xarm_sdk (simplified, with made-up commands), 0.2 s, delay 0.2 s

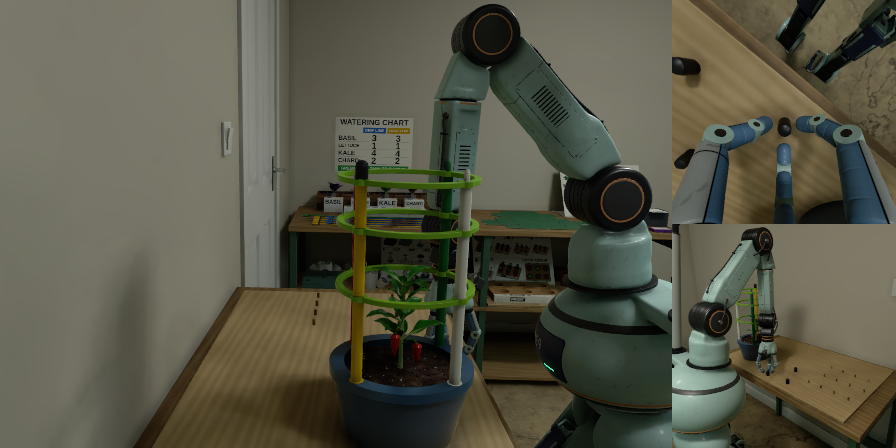R 252 5 803, -8 -6 -100, -15 99 -5, 32, tips 0 -24 147, 21 12 146, -21 12 146. Base. Camera 458 1079 1257, 2 -98 -19, -100 -3 2
arm.set_servo_cartesian([251.7, 4.5, 803.1, -177.3, -5.0, -171.9])
arm.set_gripper_position(192)
arm.move_thumb(0.0, -23.5, 146.9)
arm.move_index(20.9, 12.2, 146.5)
arm.move_middle(-21.1, 12.3, 146.4)
base.move(0.0, 0.0, 0.0)

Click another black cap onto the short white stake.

arm.set_servo_cartesian([250.9, 3.6, 791.8, -177.3, -4.9, -171.9])
arm.set_gripper_position(101)
arm.move_thumb(0.0, -14.7, 147.0)
arm.move_index(14.2, 7.6, 146.6)
arm.move_middle(-13.6, 8.1, 146.6)
base.move(-0.1, -0.1, 0.0)
